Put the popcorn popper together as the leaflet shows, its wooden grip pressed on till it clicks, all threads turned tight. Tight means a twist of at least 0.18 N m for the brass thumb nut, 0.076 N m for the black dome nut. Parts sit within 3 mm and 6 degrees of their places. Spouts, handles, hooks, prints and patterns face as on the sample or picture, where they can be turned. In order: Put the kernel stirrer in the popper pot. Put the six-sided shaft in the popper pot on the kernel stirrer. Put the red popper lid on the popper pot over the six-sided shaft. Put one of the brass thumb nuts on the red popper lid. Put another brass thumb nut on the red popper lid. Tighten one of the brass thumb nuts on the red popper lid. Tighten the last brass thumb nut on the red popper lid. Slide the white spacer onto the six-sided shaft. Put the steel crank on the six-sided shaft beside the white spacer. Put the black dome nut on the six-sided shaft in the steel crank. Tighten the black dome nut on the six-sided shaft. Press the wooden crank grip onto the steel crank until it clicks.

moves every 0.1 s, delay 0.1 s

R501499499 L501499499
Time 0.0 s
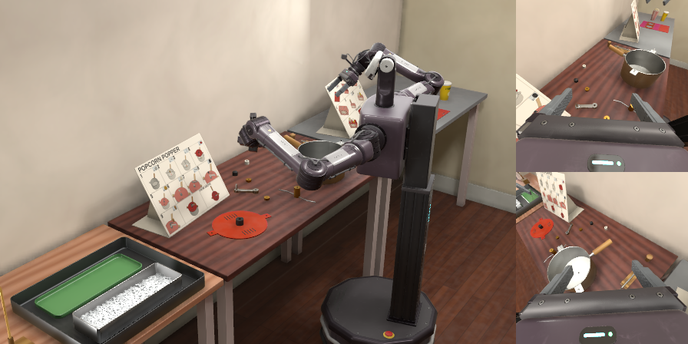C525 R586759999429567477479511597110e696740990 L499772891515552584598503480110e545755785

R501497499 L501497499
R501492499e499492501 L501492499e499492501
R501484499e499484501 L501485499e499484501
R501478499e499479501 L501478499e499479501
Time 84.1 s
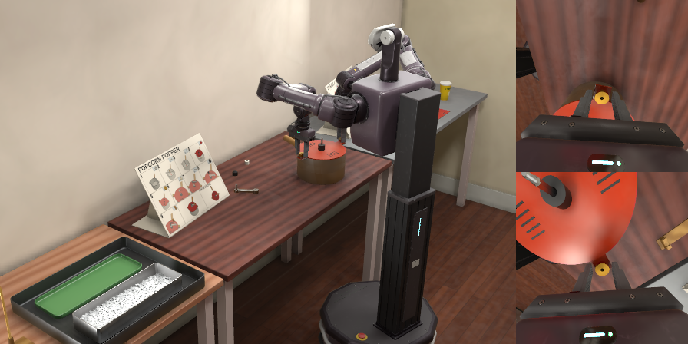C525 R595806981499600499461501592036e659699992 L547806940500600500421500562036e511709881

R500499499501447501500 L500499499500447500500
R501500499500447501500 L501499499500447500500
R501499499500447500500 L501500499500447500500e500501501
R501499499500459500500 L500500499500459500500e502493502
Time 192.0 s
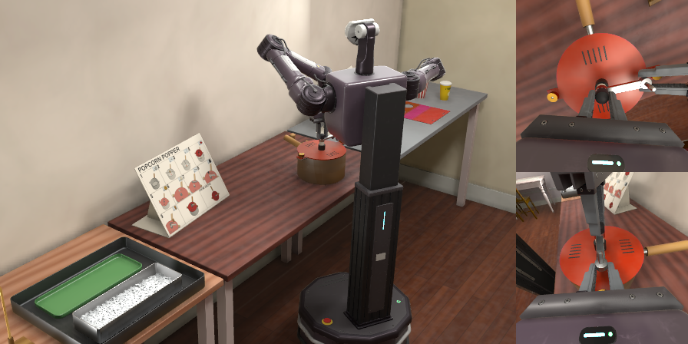C525 R586800974433549445437500577021e697724992 L571793960501600501596499528025e512683936

L500499500499551501500
L500499500500551500500e511489498
L500499500501551500500
L500499500501551500500
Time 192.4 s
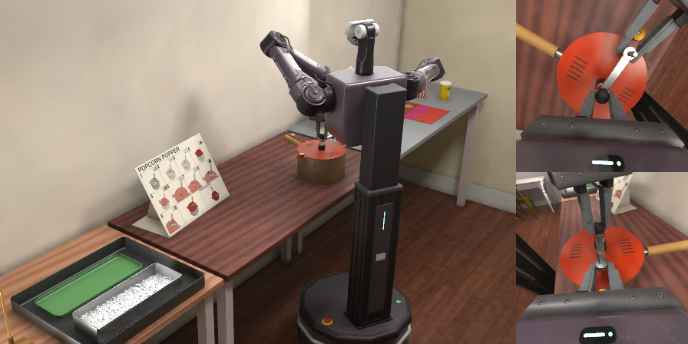C525 R586800974433549445436500577021e697724992 L571793960501600499592499461025e515679935

L500499500500551500500e512490499
L501500499500551500500
L501499499500551500500
L501499499500551500500e513490497
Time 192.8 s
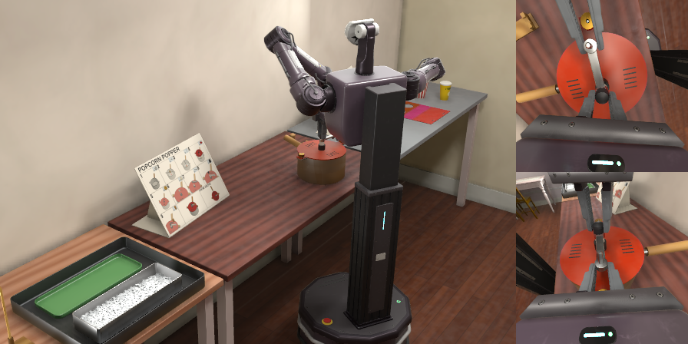C525 R586800974433549444436500577021e696724992 L571794961500600499530499404025e520674934

L500499499500551500500
L500499499500548500500
L500500499500529500500
L500500499500510500500
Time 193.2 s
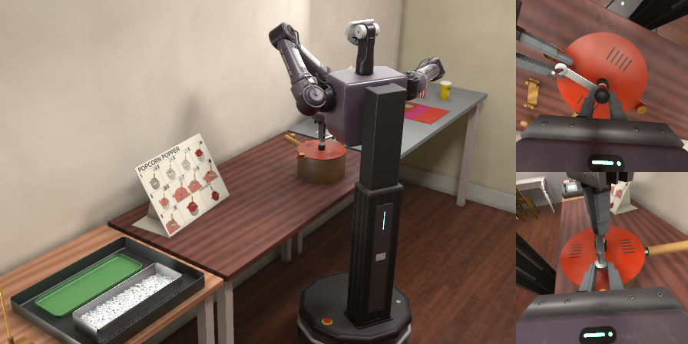C525 R586800974433549444436500577021e697724992 L571794961500600500456500410025e524670932

hold
hold
L501499498500509501500
L501499498500516501500
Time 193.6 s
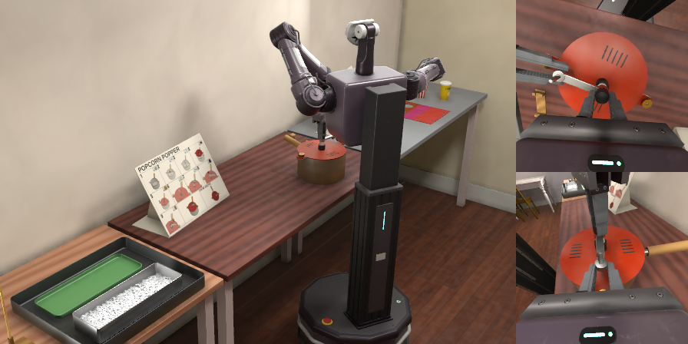C525 R586800974433549444436500577021e696724992 L571794961500600500448500415025e524670932

L500499499500511500500
L500500498500505500500
hold
hold
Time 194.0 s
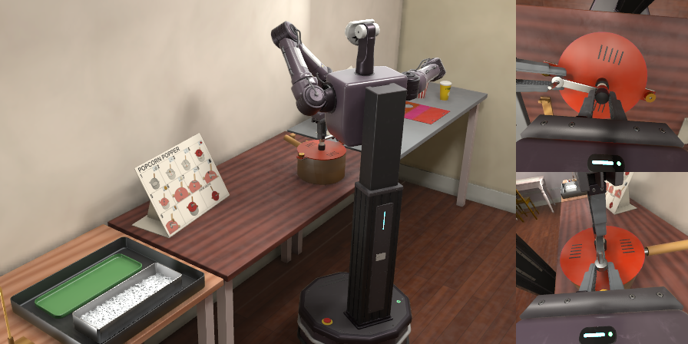C525 R586800974433549445437501578021e697724992 L571794961499600500436499423025e526669932

L501499499499489500500e501501502
L501499499499479500517
L500499499500484500500
hold
